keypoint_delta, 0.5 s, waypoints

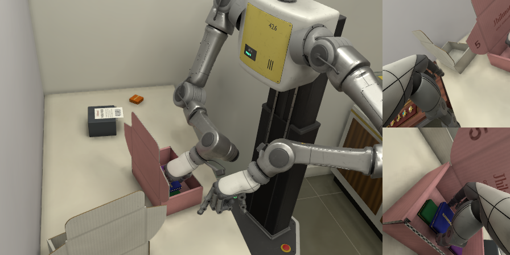R 1 996 1044, -20 91 36, -87 0 -49, 44, tips 13 15 134, 16 101 137, 7 49 68, -11 47 60. L 142 840 788, -8 100 -2, 97 9 21, 74, tips 9 10 133, 16 -113 134, 7 -47 80, -11 -43 71. Base. Camera 1037, 4 58 81, 100 -7 0

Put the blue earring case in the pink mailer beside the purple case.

R497490500504501501496500496t500497500i500500500m500500500r500499500 L500500500495500499504500501t500499500i500500500m500500500r500500500 B500500500
